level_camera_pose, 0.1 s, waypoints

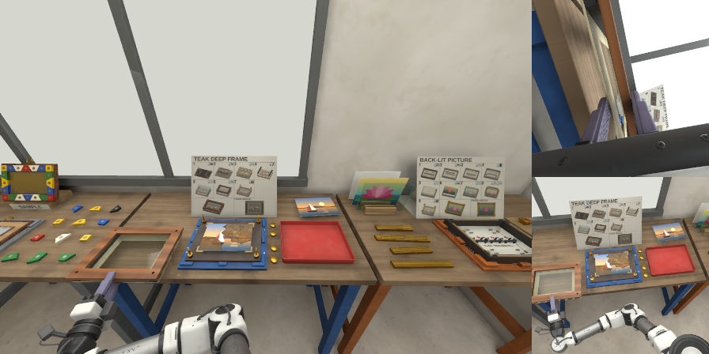R -486 585 345, -16 -2 99, 0 -100 -2, 29. Base. Camera 629, 0 51 86, 100 0 0
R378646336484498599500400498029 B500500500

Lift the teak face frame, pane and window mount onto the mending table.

R379654336484496599500400496017 B500501500
